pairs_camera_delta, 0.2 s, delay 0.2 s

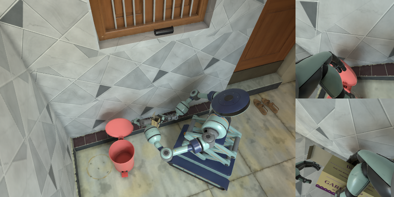R 84 233 2135, -64 52 -57, -76 -49 42, 59, tips 15 10 124, 21 84 125, 4 84 125, -13 86 122. L -89 253 1980, -5 59 81, 77 54 -34, 66, tips 15 -5 124, 21 -84 125, 4 -88 125, -13 -89 122. Camera 2301, 1 -61 -79

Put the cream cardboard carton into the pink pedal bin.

R: position x=+0 y=+0 z=+0 grip=-15 thumb thumb_x=+0 thumb_y=+13 thumb_z=-1 index index_x=+0 index_y=-5 index_z=+0 middle middle_x=+0 middle_y=-6 middle_z=-1 ring ring_x=+0 ring_y=-1 ring_z=+0 | L: position x=+65 y=-53 z=-2 rotation rx=-0.5 ry=-1.7 rz=-4.1 grip=-19 thumb thumb_x=+0 thumb_y=-10 thumb_z=+0 index index_x=+0 index_y=+7 index_z=+0 middle middle_x=+0 middle_y=+12 middle_z=+0 ring ring_x=+0 ring_y=+12 ring_z=+0
